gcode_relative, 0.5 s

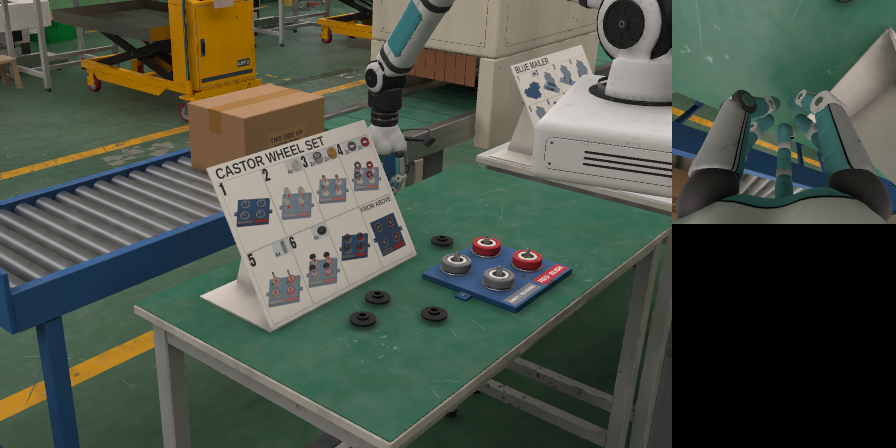R 596 -326 91, -1 1 -100, 62 79 0, 27, tips 0 -21 147, 21 -7 147, 13 17 147, -13 18 147, -20 -7 147. Base. Camera -46 1240 722, 40 -83 -39, -90 -44 1

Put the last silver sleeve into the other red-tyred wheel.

G91 G1 X79.0 Y40.0 Z-24.6 A0.0 B0.0 C0.0 S26.9
